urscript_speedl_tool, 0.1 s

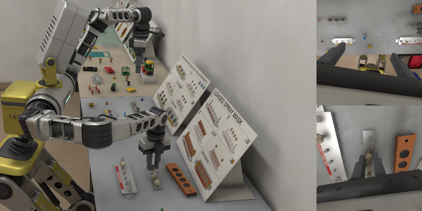R 41 820 1251, 0 100 0, 89 0 46, 20. L -40 526 1547, 0 100 0, -2 0 -100, 110. Base. Camera 864, 3 41 91, 100 -7 0

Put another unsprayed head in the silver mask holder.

speedl(in_tool([0.014, -0.042, -0.114, 0.00, 0.00, -0.51]), a=5) # right
rq_move(218) # right
speedl(in_tool([0.000, 0.000, 0.000, 0.00, 0.00, 0.00]), a=5) # left
rq_move(0) # left
set_base([0.000, 0.000, 0.00])
